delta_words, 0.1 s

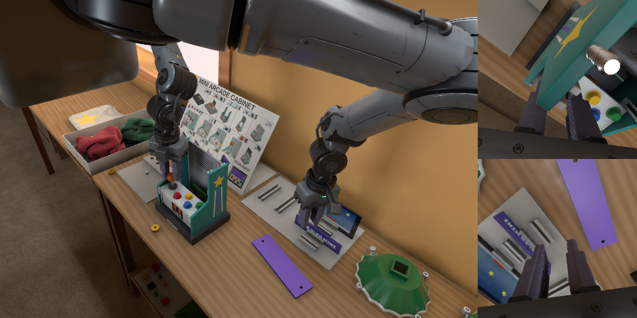R 217 587 529, 0 100 0, -95 0 -32, 25. L -165 576 676, 1 100 0, 96 -1 -28, 26. Base. Camera 728, 3 60 80, 100 -6 0

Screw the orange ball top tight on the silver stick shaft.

R right 0 L away 1 cw 10 close 5
